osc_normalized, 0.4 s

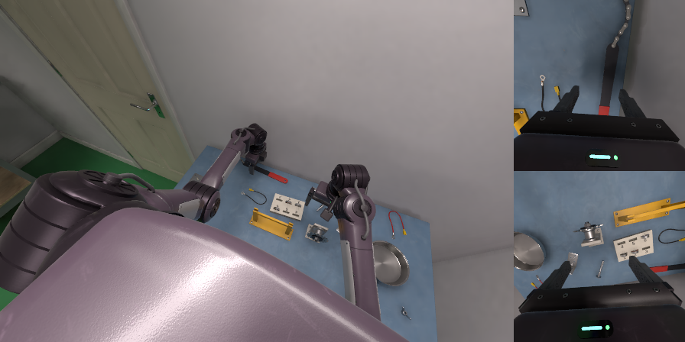R 443 -28 191, 0 0 -100, 0 100 0, 110. L 563 314 57, 0 0 -100, 100 6 0, 75. Base. Camera 117 39 794, 48 29 -83, 52 -85 0

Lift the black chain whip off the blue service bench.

[0.000, 0.000, 0.000, 0.000, 0.000, 0.000, -1.00, 0.008, 0.022, -0.197, -0.002, 0.004, -0.013, -0.36, 0.000, 0.000, 0.000]
